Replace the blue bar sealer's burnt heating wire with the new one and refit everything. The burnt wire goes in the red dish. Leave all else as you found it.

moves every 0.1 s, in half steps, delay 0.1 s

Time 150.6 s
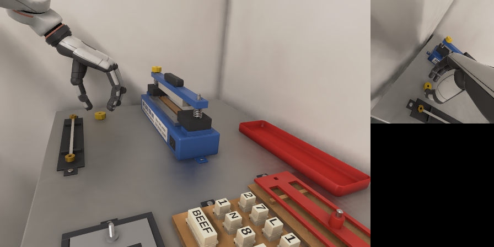C522 R436553418500600500591500541037t522538676i530598678m505594678r482596673l461599655e387471300

R539404514500480500500
R548410519500478500500
R562416522500476500500
R576434528500478500500
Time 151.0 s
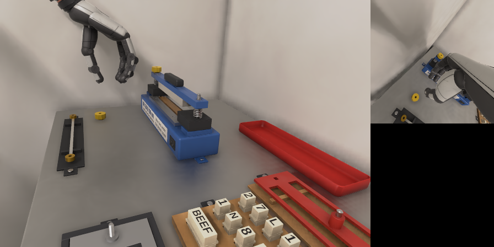C522 R445533422500600500584500554035t521539676i530595678m505595678r482596673l461599655e387471300

R587460533502482500500
R593478538502486500500
R598484540502488500500
R595492538502488498500
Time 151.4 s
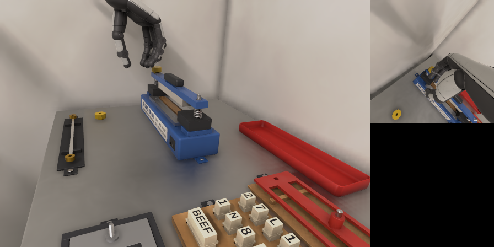C522 R464524429499600499576501565036t521539676i530595678m505596678r482596673l461599655e394473311

R589502535502490498500
R566516525502492498500
R531532511
R508528501
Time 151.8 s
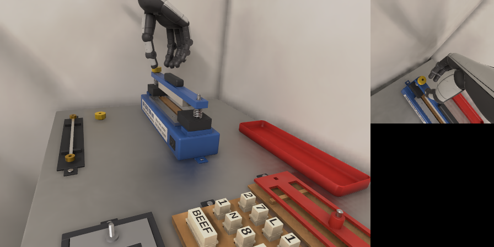C522 R481526436499600499571501571036t521539676i530595678m505596678r482596673l461599655e405479324

R498514498
hold
hold
hold
